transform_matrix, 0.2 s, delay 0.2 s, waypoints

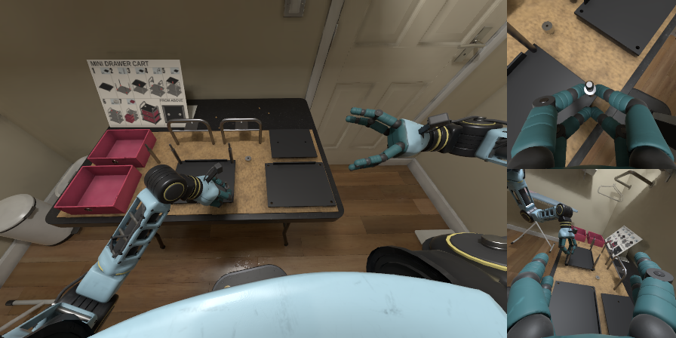R 363 -315 308, 33 93 -16, 90 -25 36, 112, tips 19 -66 131, 19 66 131, -19 66 131, -19 -66 131. L 396 34 93, 25 -47 -85, -89 -46 -1, 7, tips 18 10 130, 19 -13 131, -19 -6 130, -19 4 130. Base. Camera 121 -15 601, 57 -11 -82, -19 -98 0
right matrix: -0.298 0.896 0.328 0.363 0.265 -0.253 0.931 -0.315 0.917 0.365 -0.162 0.308; gripper: 0.112; thumb: 0.019 -0.066 0.131; index: 0.019 0.066 0.131; middle: -0.019 0.066 0.131; ring: -0.019 -0.066 0.131
left matrix: 0.382 -0.890 0.250 0.396 -0.758 -0.456 -0.466 0.034 0.529 -0.011 -0.849 0.093; gripper: 0.007; thumb: 0.018 0.010 0.130; index: 0.019 -0.013 0.131; middle: -0.019 -0.006 0.130; ring: -0.019 0.004 0.130
base: 0.000 0.000 0.000

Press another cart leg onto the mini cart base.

right matrix: -0.297 0.897 0.328 0.364 0.265 -0.253 0.930 -0.316 0.917 0.363 -0.163 0.307
left matrix: 0.399 -0.884 0.243 0.396 -0.758 -0.467 -0.454 0.033 0.515 -0.003 -0.857 0.084; gripper: 0.000; thumb: 0.018 -0.010 0.119; index: 0.019 0.018 0.111; middle: -0.019 0.022 0.110; ring: -0.019 -0.025 0.109
base: 0.000 -0.001 0.000
